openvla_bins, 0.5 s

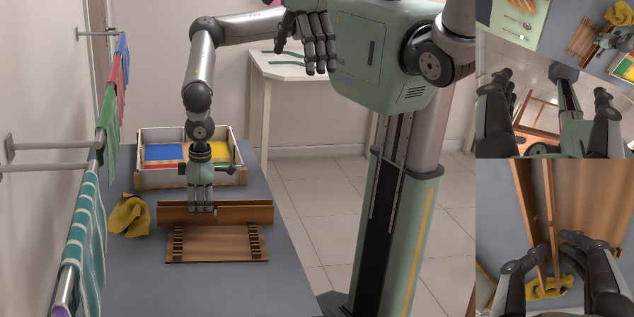R -103 131 1386, -3 90 43, 6 43 -90, 18, tips 0 -19 145, 23 17 147, 0 17 146, -23 17 147. L 118 -199 978, -3 90 44, -45 -40 79, 126, tips 0 76 145, 23 -74 147, 0 -74 147, -23 -74 147. Base. Camera 800, 3 -90 -44

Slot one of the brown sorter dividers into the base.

128 134 131 128 128 128 36 128 128 128 128 127 128 128 128 128 128 127 128 128 128 128 128 128 128 255 128 128 128 128 128 128 128 128 128 128 128 128 128 128 128
